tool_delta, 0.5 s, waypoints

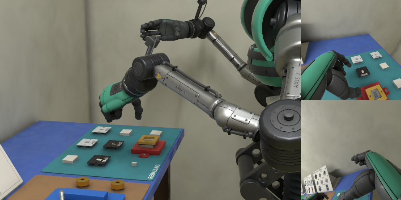R 32 137 1517, -34 14 -93, -93 -17 32, 96, tips 15 -12 123, 21 106 124, 4 106 125, -13 107 122, -28 104 102. L -71 305 1106, 14 79 59, 97 0 -23, 39, tips 15 -10 125, 15 -84 126, 6 -44 74, -10 -40 66, -22 -39 59. Camera 420, 0 24 97, 100 1 0

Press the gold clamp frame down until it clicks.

done
